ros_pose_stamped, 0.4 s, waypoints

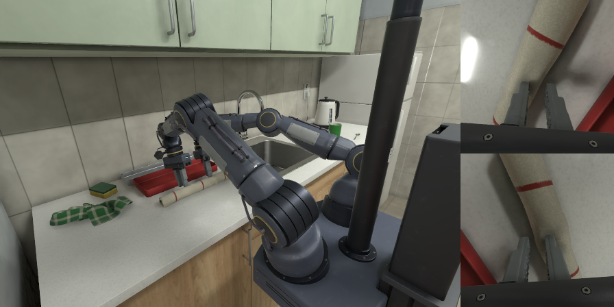R 580 59 45, -26 -1 -97, -93 26 25, 17. L 575 191 45, -26 -2 -96, 90 36 -25, 18. Base. Camera -188 544 480, 73 -58 -36, -63 -77 -4
right_pose: {position: {x: 0.5800, y: 0.0594, z: 0.0445}, orientation: {x: 0.602, y: -0.788, z: -0.076, w: 0.107}}
right_gripper: {position: 0.0169}
left_pose: {position: {x: 0.5755, y: 0.1907, z: 0.0446}, orientation: {x: -0.562, y: -0.817, z: 0.083, w: 0.103}}
left_gripper: {position: 0.0179}
base: {forward: 0.0000, left: 0.0000, turn_left: 0.000}

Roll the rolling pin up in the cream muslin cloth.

right_pose: {position: {x: 0.5713, y: 0.0597, z: 0.0591}, orientation: {x: 0.604, y: -0.791, z: -0.056, w: 0.084}}
right_gripper: {position: 0.0168}
left_pose: {position: {x: 0.5657, y: 0.1911, z: 0.0588}, orientation: {x: -0.564, y: -0.820, z: 0.062, w: 0.080}}
left_gripper: {position: 0.0177}
